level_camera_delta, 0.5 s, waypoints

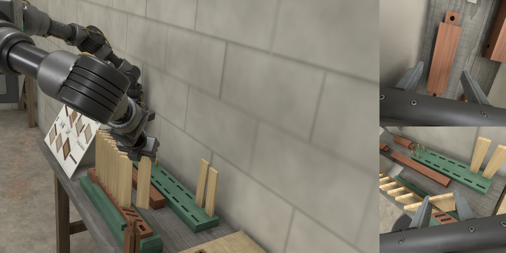R -87 512 1053, 18 70 69, 97 -1 -25, 41. L -199 702 1683, 9 98 -15, -84 -1 -54, 72. Base. Camera 790, 4 35 93, 100 -10 0

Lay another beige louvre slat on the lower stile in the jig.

R454504500499496501489 L500501500 B500500500
